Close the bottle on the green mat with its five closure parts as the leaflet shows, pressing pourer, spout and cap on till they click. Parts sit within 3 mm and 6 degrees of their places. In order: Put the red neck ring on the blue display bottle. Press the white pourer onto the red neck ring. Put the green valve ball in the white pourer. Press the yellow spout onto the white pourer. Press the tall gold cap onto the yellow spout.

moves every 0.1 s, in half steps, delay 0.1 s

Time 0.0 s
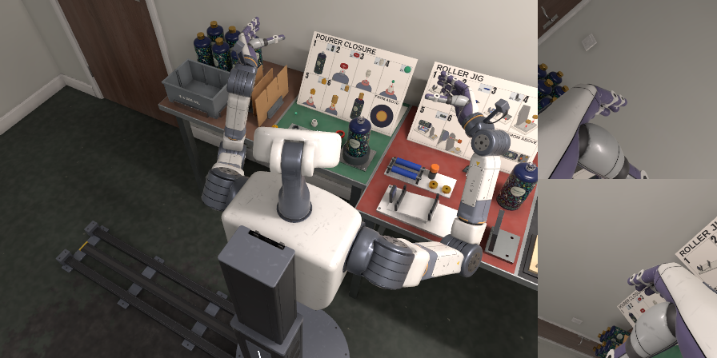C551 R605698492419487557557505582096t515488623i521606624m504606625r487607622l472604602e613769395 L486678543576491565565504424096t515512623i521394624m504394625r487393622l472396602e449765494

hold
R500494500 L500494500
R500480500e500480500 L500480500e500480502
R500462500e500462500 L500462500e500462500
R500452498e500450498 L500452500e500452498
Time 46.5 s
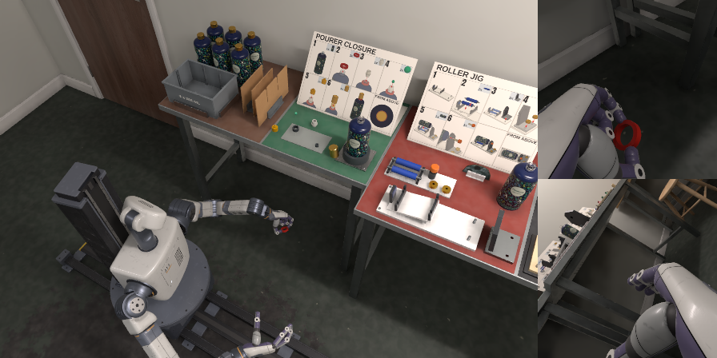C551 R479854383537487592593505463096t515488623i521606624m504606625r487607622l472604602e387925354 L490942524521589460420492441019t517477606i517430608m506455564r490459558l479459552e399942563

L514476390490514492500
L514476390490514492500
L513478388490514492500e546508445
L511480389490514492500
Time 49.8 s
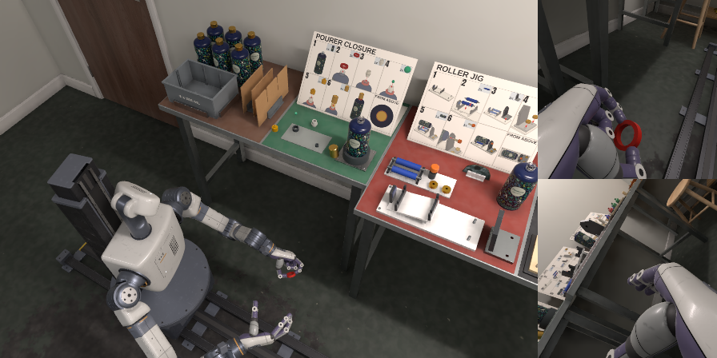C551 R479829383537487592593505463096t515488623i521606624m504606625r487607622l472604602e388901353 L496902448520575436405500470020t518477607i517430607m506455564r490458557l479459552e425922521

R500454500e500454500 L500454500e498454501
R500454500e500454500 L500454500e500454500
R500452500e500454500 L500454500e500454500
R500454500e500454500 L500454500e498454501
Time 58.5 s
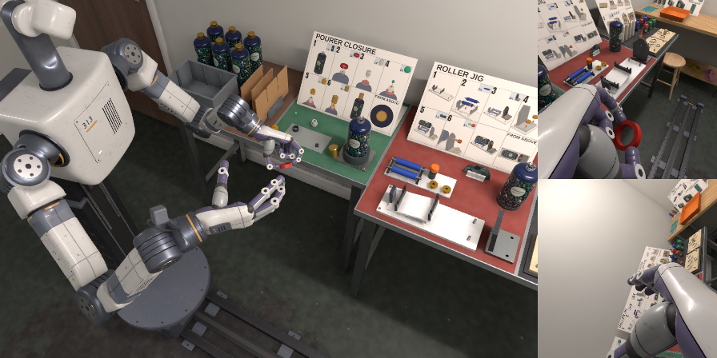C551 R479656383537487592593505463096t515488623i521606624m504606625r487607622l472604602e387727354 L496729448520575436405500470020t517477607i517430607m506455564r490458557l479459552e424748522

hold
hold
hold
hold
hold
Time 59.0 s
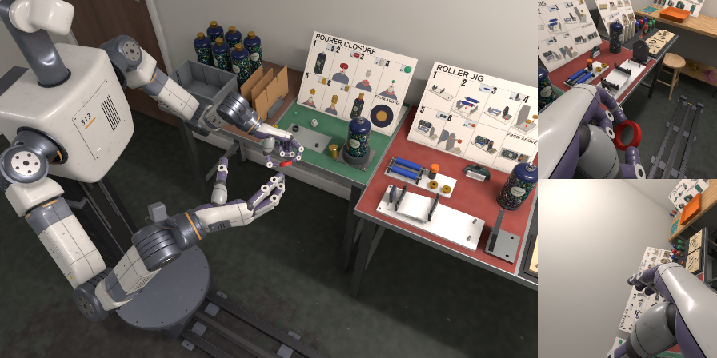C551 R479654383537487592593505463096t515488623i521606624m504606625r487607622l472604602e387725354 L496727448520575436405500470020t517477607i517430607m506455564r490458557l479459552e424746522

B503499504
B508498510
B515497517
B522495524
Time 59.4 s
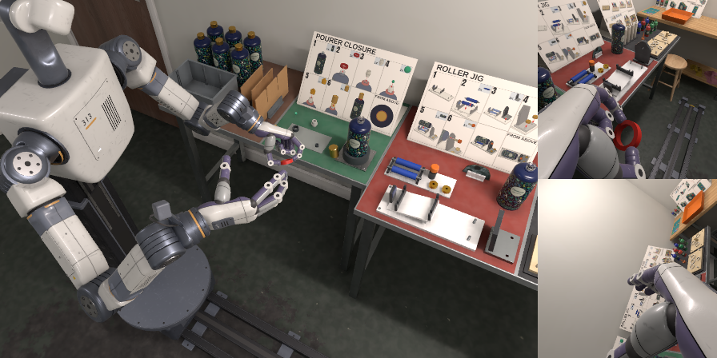C551 R482654385536487593593505465096t515488623i521606624m504606625r487607622l472604602e390725354 L497727450521575437405500468020t517477607i517430607m506455564r490458557l479459552e425746522

B528492532
B534490539
B539488545
B545485551
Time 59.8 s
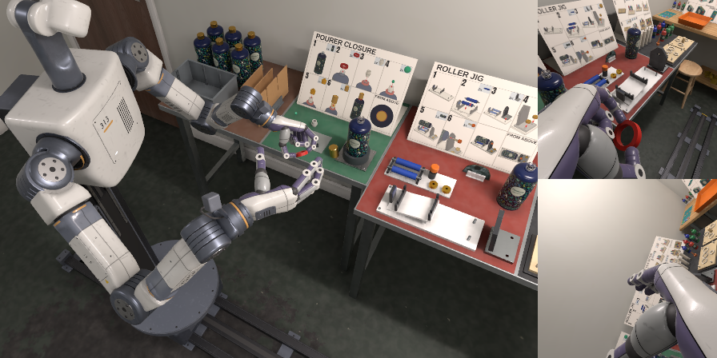C551 R501654391527487596596505474096t515488623i521606624m504606625r487607622l472604602e409725352 L510727458527575439409500459020t517477607i517430607m506455564r490458557l479459552e429746523

B550482556
B553478560
B556473563
B559468568
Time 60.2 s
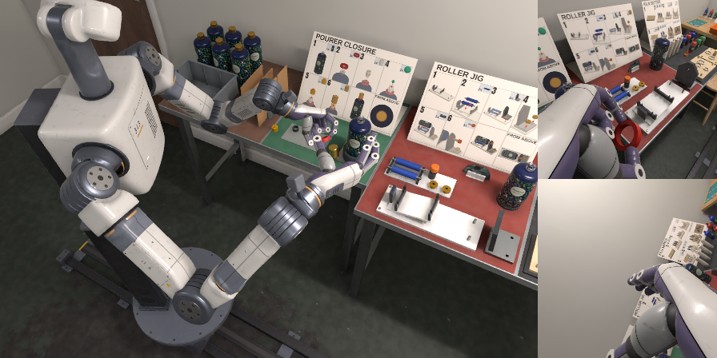C551 R530654405510487599599505490096t515488623i521606624m504606625r487607622l472604602e444725351 L528727472537575444417500445020t517477607i517430607m506455564r490458557l479459552e437746523

B560464570
B561460572
B561456574
B558452575
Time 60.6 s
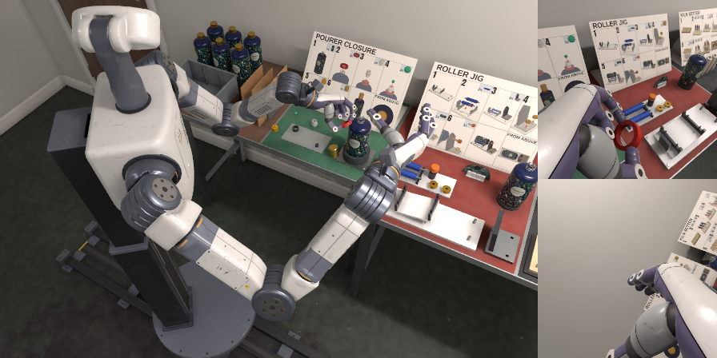C551 R561654422490487599599505511096t515488623i521606624m504606625r487607622l472604602e488725352 L545727487547575453430500429020t517477607i517430607m506455564r490458557l479459552e446746519

B554450574
B551448573
B546447570
B542447568
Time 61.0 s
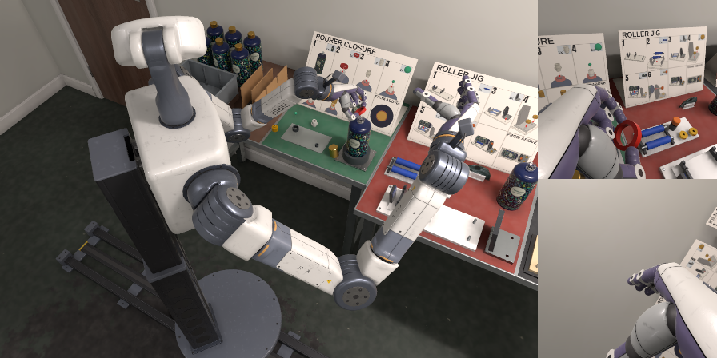C551 R587654440469487594594505532096t515488623i521606624m504606625r487607622l472604602e530725357 L557727500556575464447500415020t517477607i517430607m506455564r490458557l479459552e454746511

B537448565
B531449562
B527452557
B522458551
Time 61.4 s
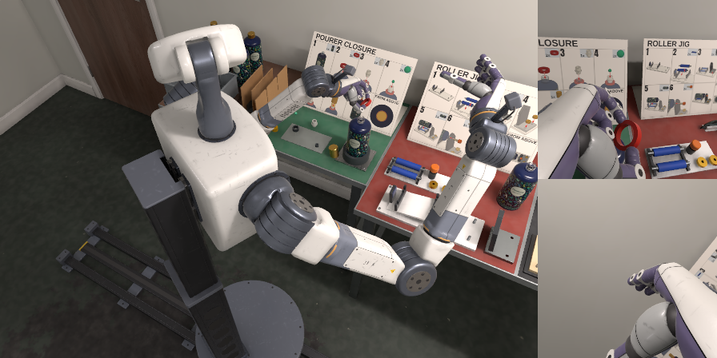C551 R602654456452487587587506549096t515488623i521606624m504606625r487607622l472604602e564725365 L562728509562575475463500407020t517477607i517430607m506455564r490458557l479459552e459746501

Lt501497499i500504499 B518462546
B514467540
B510472533
B507478526
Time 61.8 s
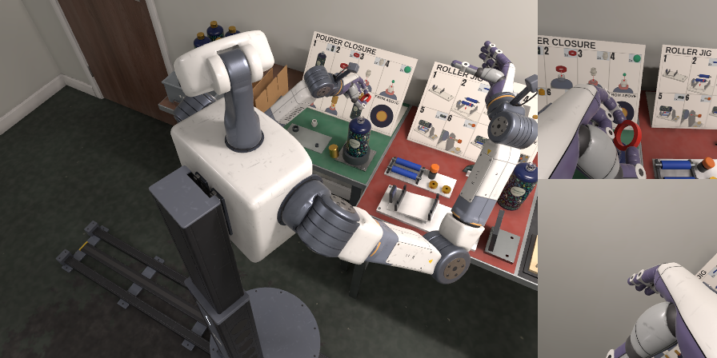C551 R609654466441487580580506560096t515488623i521606624m504606625r487607622l472604602e584725371 L562728514564575484476500403020t518477607i517430608m506455564r490458557l479459552e461746492

B505484519
B503490512
hold
hold
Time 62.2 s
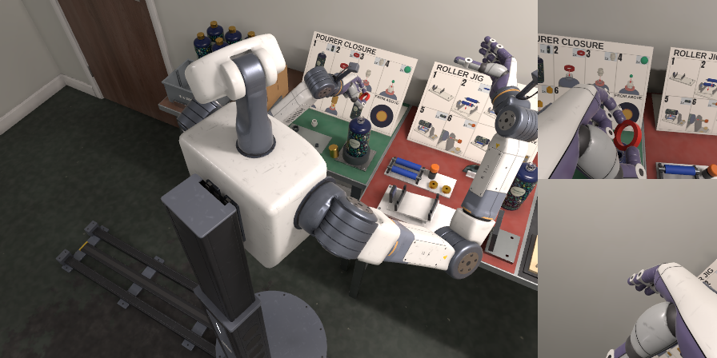C551 R611654469437487577577505564096t515488623i521606624m504606625r487607622l472604602e592725374 L561727515565575487481500402020t518477607i517430608m506455564r490458557l479459552e462746488

hold
hold
hold
hold
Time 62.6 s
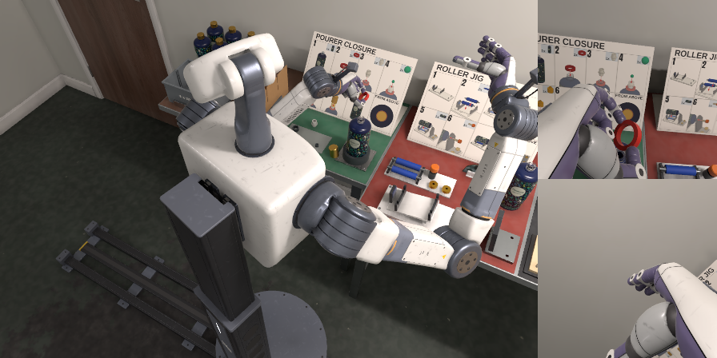C551 R610654470437487577577505564096t515488623i521606624m504606625r487607622l472604602e592725375 L561727515565575487481500402020t518477607i517430608m506455564r490458557l479459552e462746488

hold
hold
hold
E491500
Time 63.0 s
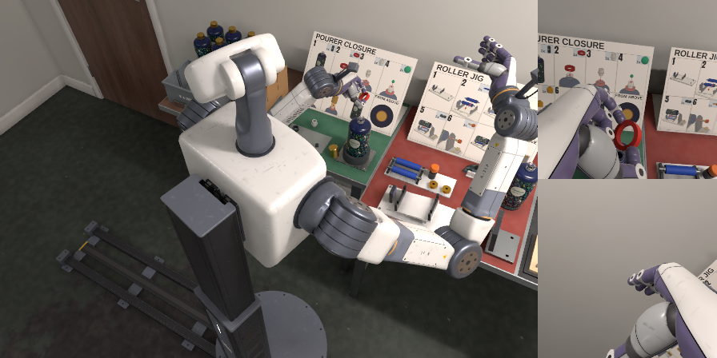C551 R610654470437487577577505564096t515488623i521606624m504606625r487607622l472604602e592725375 L561727515565575487481500402020t518477607i517430608m506455564r490458557l479459552e462746488

E468502
E435505
E401507
Lt499497499 E374509
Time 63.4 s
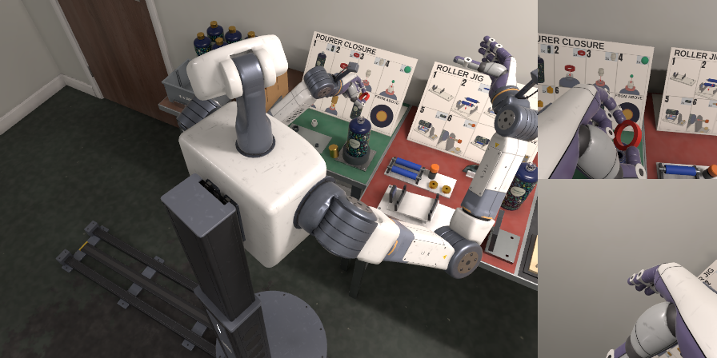C551 R610654470437487577577505564096t515488623i521606624m504606625r487607622l472604602e592725375 L561727515565575487481500402020t518477607i517430608m506455564r490458557l479459552e462746488

E359510
E358511
E371510
E398508
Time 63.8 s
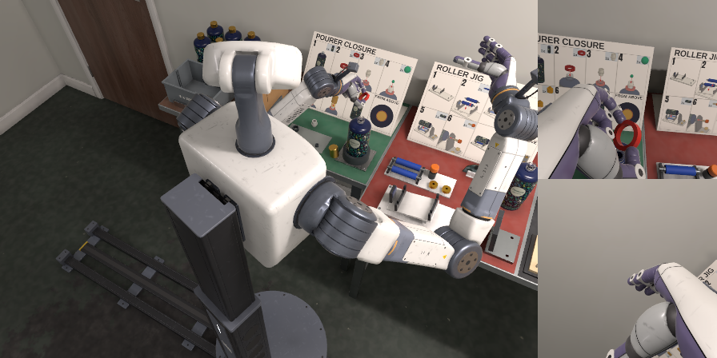C551 R610654470437487577577505564096t515488623i521606624m504606625r487607622l472604602e592725375 L561727515565575487481500402020t517477607i517430608m506455564r490458557l479459552e462746488

E435505
hold
hold
hold
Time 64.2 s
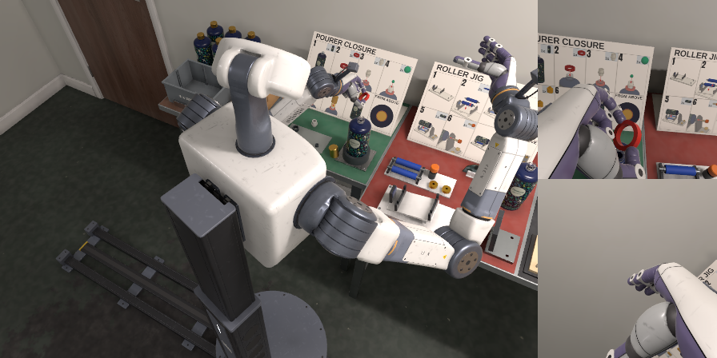C551 R610654470437487577577505564096t515488623i521606624m504606625r487607622l472604602e592725375 L561727515565575487481500402020t517477607i517430608m506455564r490458557l479459552e462746488

hold
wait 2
L497512502505504513500
L493526504509510529500
L491534505513514536500
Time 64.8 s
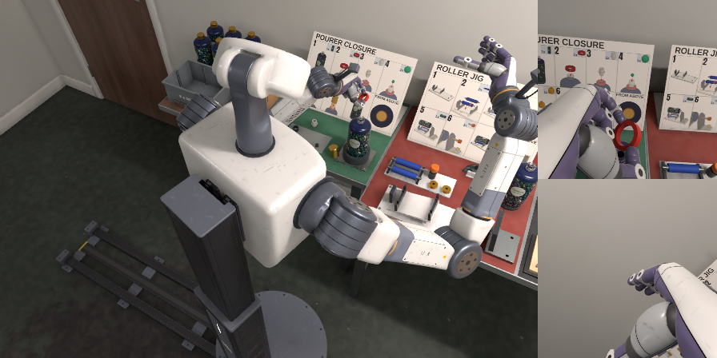C551 R610654470437487577577505564096t515488623i521606624m504606625r487607622l472604602e592725375 L561729515561578487479501402020t517477607i517430608m506455564r490458557l479459552e462746488

L493534504514514538500
L492534502514512538500
L492534502512512539500
L492536502511512537500
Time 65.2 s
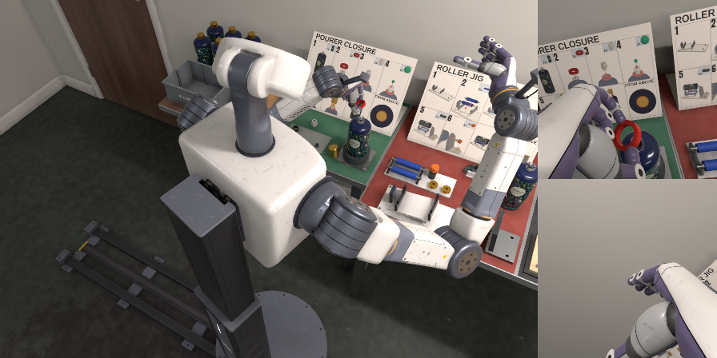C551 R610654470437487577577505564096t515488623i521606624m504606625r487607622l472604602e592725375 L558736516538592491470503405020t517477607i517430608m506455564r490458557l479459552e464742494

L495536503511514537500
L495536503513514536500
L495536503513512536500
L495540503510510531500
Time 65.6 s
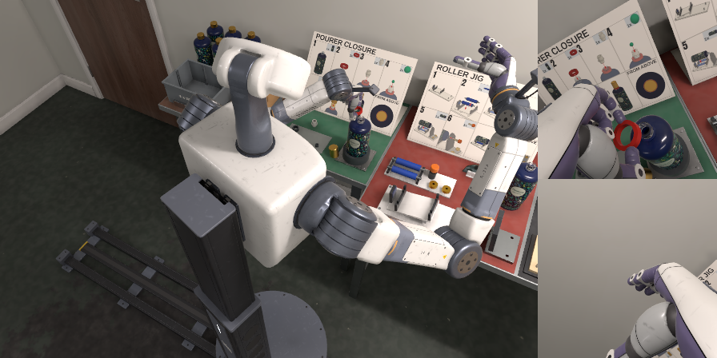C551 R610654470437487577577505564096t515488623i521606624m504606625r487607622l472604602e592725375 L556744517513599496461502408020t517477607i517430608m506455564r490458557l479459552e467738497

L497538502507508521500
L498526501504504511500
L498512501
hold
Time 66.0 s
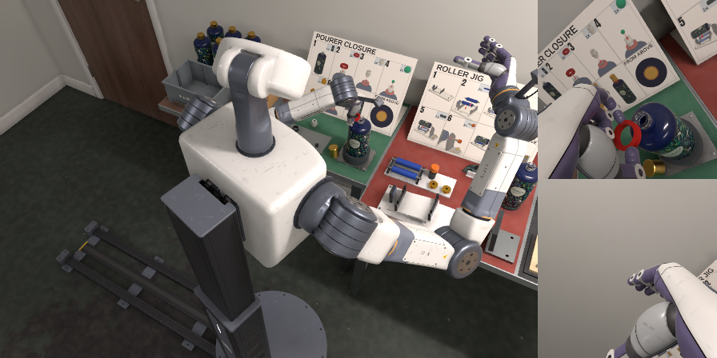C551 R610654470437487577577505564096t515488623i521606624m504606625r487607622l472604602e592725375 L555750517500600500457500410020t517477607i517430608m506455564r490458557l479459552e468737498

L500500500
hold
L508500502505500497500
L521500504512500493500
L528504505519500489500
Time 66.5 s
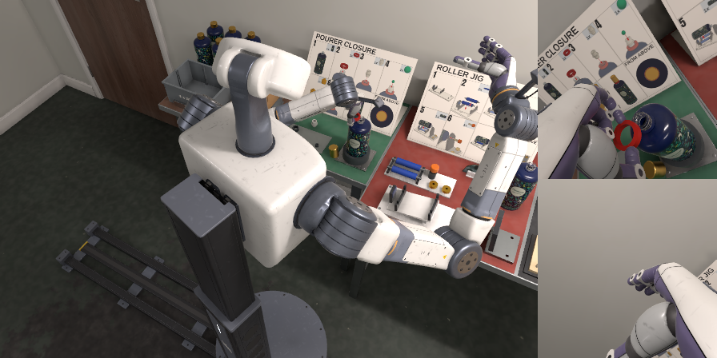C551 R610654470437487577577505564096t515488623i521606624m504606625r487607622l472604602e592725375 L556750518501600503457503410020t517477607i517430608m506455564r490458557l479459552e468737498

L528510505524500489500e497502499
L521516504520500491500
L513516507
L507512505
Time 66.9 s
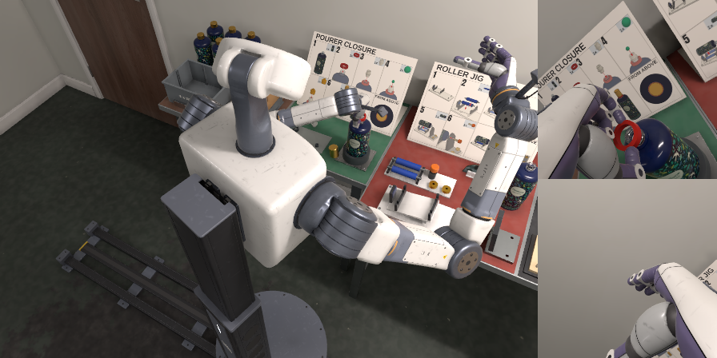C551 R610654470437487577577505564096t515488623i521606624m504606625r487607622l472604602e592725375 L561752519507598516458517411020t517477607i517430608m506455564r490458557l479459552e468737498

L505506504497500499500
L504504503490502503500
L502504503482500508500
L502506503478500510500
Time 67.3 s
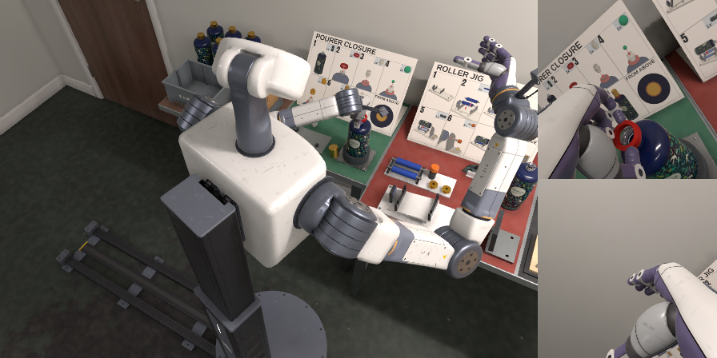C551 R610654470437487577577505564096t515488623i521606624m504606625r487607622l472604602e592725375 L561753520506599512457514411020t517477607i517430608m506455564r490458557l479459552e469737497

L501510502481500511500
L500512500488500507500
L500512500493500504500
L499510498
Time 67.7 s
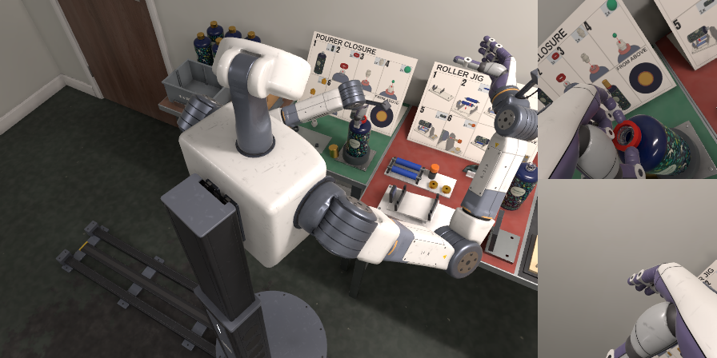C551 R610654470437487577577505564096t515488623i521606624m504606625r487607622l472604602e592725375 L561755520500600501457501410020t517477607i517430608m506455564r490458557l479459552e472736497

hold
L500502500
hold
hold
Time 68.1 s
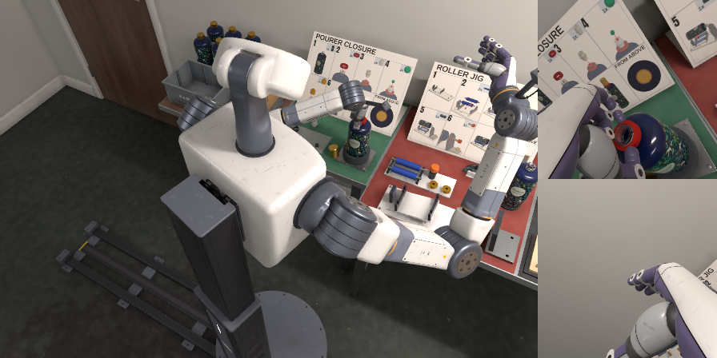C551 R610654470437487577577505564096t515488623i521606624m504606625r487607622l472604602e592725375 L561756520500600500457500410020t517477607i517430608m506455564r490458557l479459552e472737497

Lt499498500i500503501
Lt500502507i499496510m500500501r500500501
Lt500513515i497481516m500501505r500501502l500500501
Lt497525516i498471514m500501507r500501504l501501504
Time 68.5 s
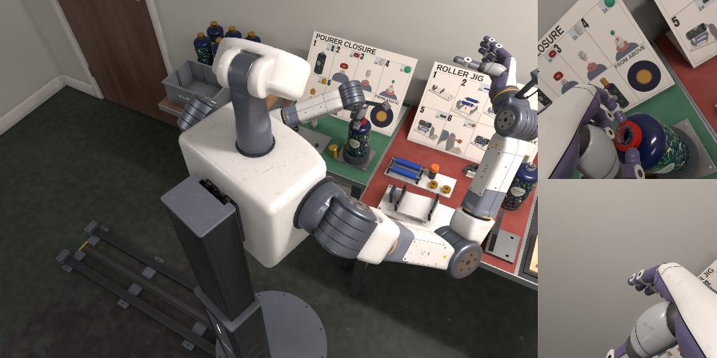C551 R610654470437487577577505564096t515488623i521606624m504606625r487607622l472604602e592725375 L561756520500600500457500410023t517479611i516427615m506456565r490458558l479459552e472737497

Lt497530509i499475506m500501508r500501507l500501503
Lt500522502i502487500l500501506
Lt501511499i501493499r500501505l500501504
Lt501504499r500500502
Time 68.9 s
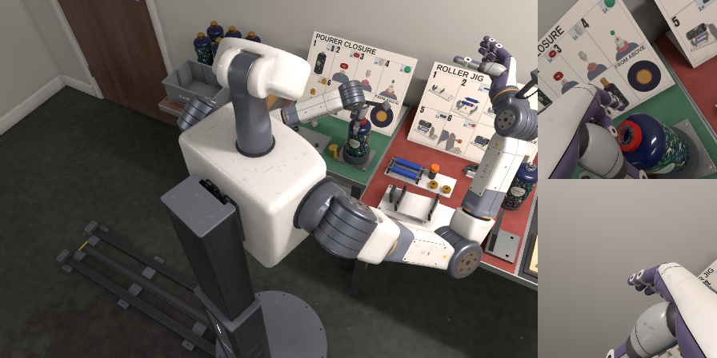C551 R610654470437487577577505564096t515488623i521606624m504606625r487607622l472604602e592725375 L561756520500600500457500410068t515510624i515398625m506457574r490459564l478460558e472736497

hold
hold
L477494517500498496500t500488501i500511501
L453490535500494491500t500488501i500512501
L432498551496488481500t500486501i500513501
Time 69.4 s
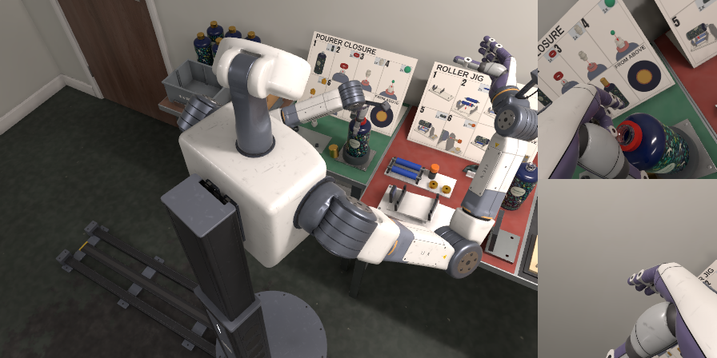C551 R610654470437487577577505564096t515488623i521606624m504606625r487607622l472604602e592725375 L560756521501600500457501410067t515510624i515398625m506457574r490460566l479461559e471737497

L426514553494484473500t500488500i500512500
L424528552494480469500t500487500i500512500e391522494
L427532550493480467500t500488500i500511500
L429536549493480467500t500489500i500511500
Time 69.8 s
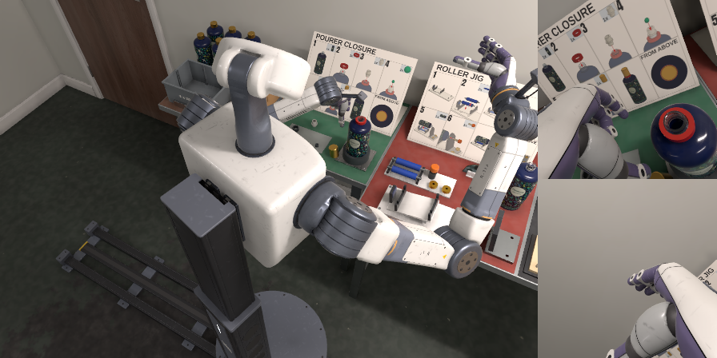C551 R610654470437487577577505564096t515488623i521606624m504606625r487607622l472604602e592725375 L547758530517599498467504406041t515492624i515416626m506457574r490460566l479461559e453740498

L429538549493480467500t500490500i500511500
L429544549493480467500t500491500i500506500
L431546548493478467500t500501500
L432550547493478467500t500498499i500507499m500500499r500500499l500500499
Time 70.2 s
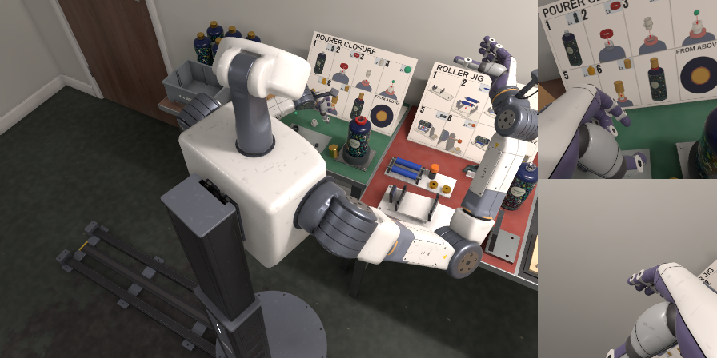C551 R610654470437487577577505564096t515488623i521606624m504606625r487607622l472604602e592725374 L534765540538592497481505402022t515479625i515428626m506457574r490460566l479461559e433743493

L436552545496480468500t500497500i500502500m500500501r499500500l500500501e431508458
L440556545496480468500t500496499i500504499m500499500l501500500
L446560544494480469500t500497500i500499500m500499501r500500501l500500501
L458564539492480470500
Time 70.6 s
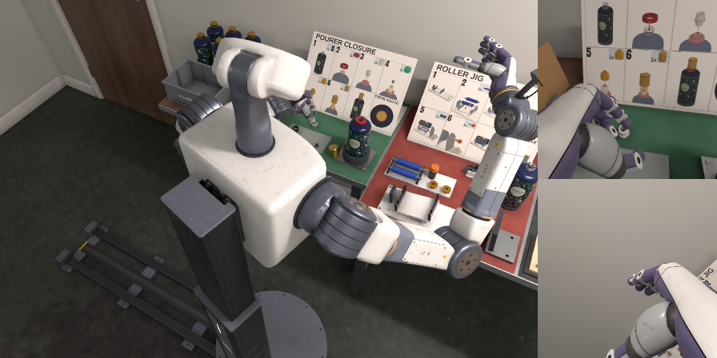C551 R610654470437487577577505564096t515488623i521606624m504606625r487607622l472604602e592725375 L522774549558582501495504400018t515477624i515432625m506457574r490460566l479461559e420745485

L474560535494482473500
L488538520497488483500
L498516508
hold
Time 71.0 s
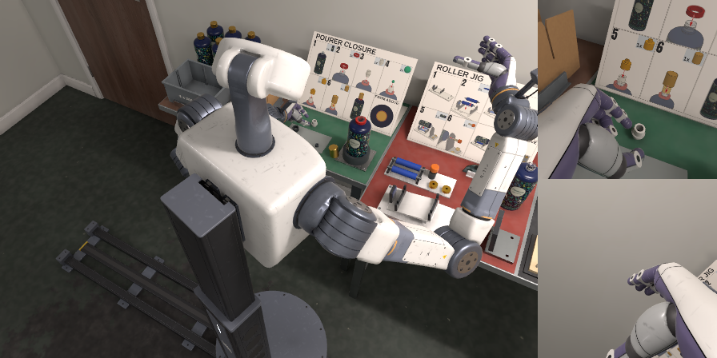C551 R610654470437487577577505564096t515488623i521606624m504606625r487607622l472604602e592725375 L517785556571571505507500400017t515475624i515431625m506456574r490460566l478461560e419748478

L500500500
hold
hold
L514514517
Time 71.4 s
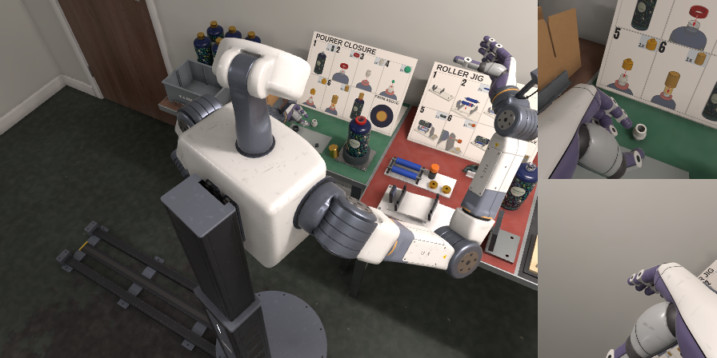C551 R610654470437487577577505564096t515488623i521606624m504606625r487607622l472604602e592725375 L517785556571570506508500400017t515475624i515431625m506456574r490460566l478461560e419749477

L529528532
L536538540
L532538533
L523534521
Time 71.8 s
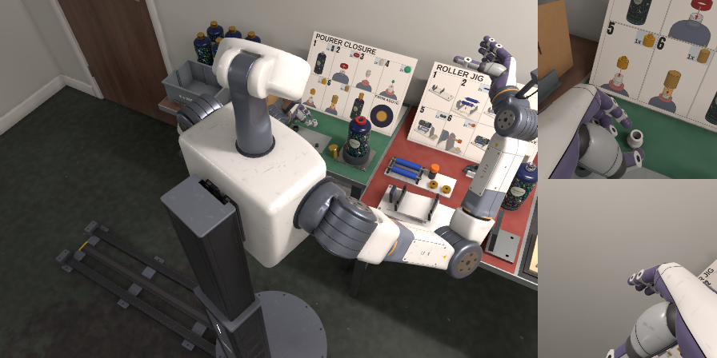C551 R610654470437487577577505564096t515488623i521606624m504606625r487607622l472604602e592725375 L522790562571570505507500400017t515475624i515431625m506456574r490460566l478461560e425749480

L515526510
L506514503
hold
hold
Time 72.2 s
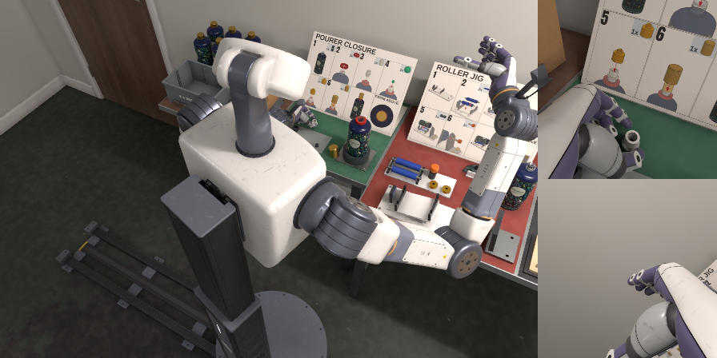C551 R610654470437487577577505564096t515488623i521606624m504606625r487607622l472604602e592725375 L524795564571570505507500400017t515475624i515431625m506456574r490460566l478461560e431750482

hold
Lt500496500i500504500
hold
Li500504500
Lt500497500i500504500
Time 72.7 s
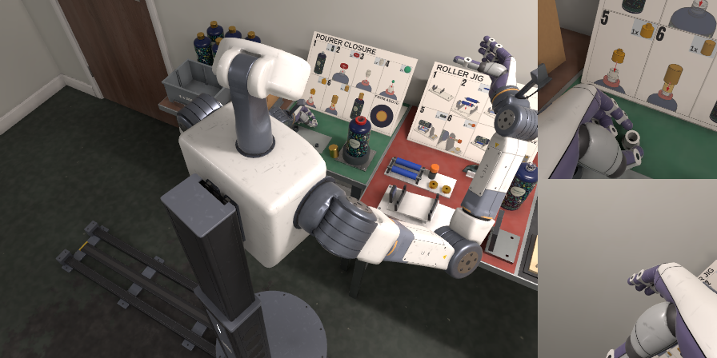C551 R610654470437487577577505564096t515488623i521606624m504606625r487607622l472604602e592725375 L524795564571570506508500400012t516472624i515434625m506456574r490460566l478461560e431750482

Lt499497500i500504500
Lt499497500i500504500
Lt499497500i500505500
Lt501500500i500501500
